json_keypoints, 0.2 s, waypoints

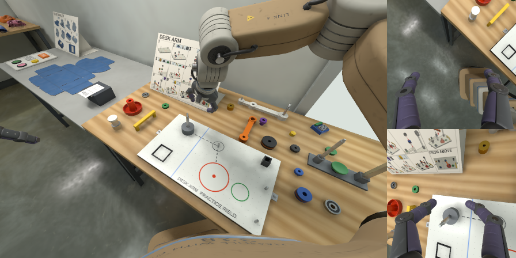R 527 -143 961, 49 -6 -87, -63 -71 -31, 58, tips 0 -38 146, 0 36 146. L 356 356 1079, 29 0 -96, -1 -100 0, 126, tips 0 75 146, 0 -74 147. Base. Head -13 49. Camera 102 -16 1321, 64 -15 -75, -22 -98 0
{"right": {"points": [468.4, -135.8, 1065.7, 551.6, -115.4, 973.1, 502.3, -170.7, 949.3], "thumb": [0.0, -38.2, 145.6], "index": [0.0, 36.3, 146.2]}, "left": {"points": [320.8, 356.7, 1193.4, 355.8, 283.2, 1078.9, 356.6, 429.3, 1078.6], "thumb": [0.0, 74.5, 146.0], "index": [0.0, -74.1, 146.5]}, "base": [0.0, 0.0, 0.000], "head": [-0.222, 0.849]}

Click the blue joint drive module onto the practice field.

{"right": {"points": [475.1, -166.8, 1075.8, 566.5, -153.0, 988.1, 499.9, -194.8, 953.9], "thumb": [0.0, -41.8, 145.8], "index": [0.0, 41.1, 146.2]}, "left": {"points": [321.0, 356.5, 1193.6, 355.7, 283.6, 1078.7, 356.1, 429.7, 1078.9]}, "base": [0.4, 0.2, 0.000], "head": [-0.214, 0.847]}
